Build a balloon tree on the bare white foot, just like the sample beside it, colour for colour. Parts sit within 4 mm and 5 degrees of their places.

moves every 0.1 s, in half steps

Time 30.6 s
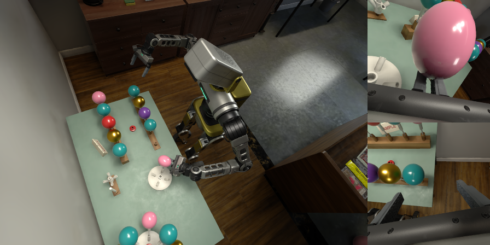C563 R463741455460584463432500573110e546717508 L514770317421541545528459587010e627745312

L491504394522486484500
L484506395521486481500
L479506395519488480500
L474508397515490479500
L470510404511490479500
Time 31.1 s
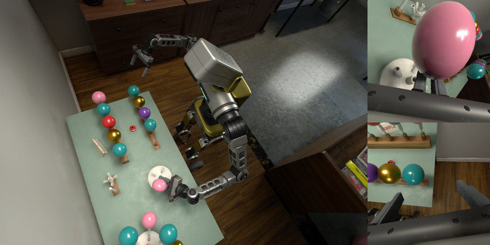C563 R463741455460584463432499573110e546717508 L509771289423546544510440579010e616743297

L468510414507490481500
L470512426505492482500
L475516443503492486500
L484522469501494489500
L494526495501496494500
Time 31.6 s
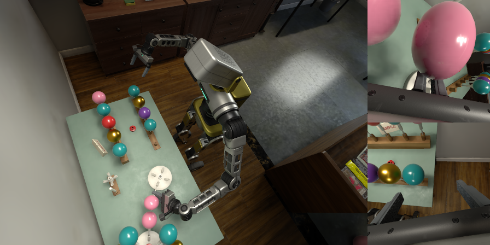C563 R463741455460584463432499573110e546717508 L502775272427555541495436577010e603740288

L498518504500498496500
hold
hold
hold
L501504503
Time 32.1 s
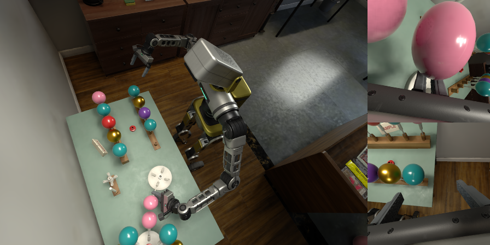C563 R463741455460584463432499573110e546717508 L502777272428556541493436577010e602740288

L504508506
L503512511
L504514513
L505518516498500499500
L505520516
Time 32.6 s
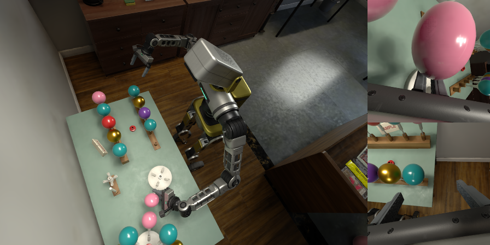C563 R463741455460584463432499573110e546717508 L503781275428557540493436577010e604742290

L504518513503500499500
L503514508507500499500
L501508503505500498500
hold
hold
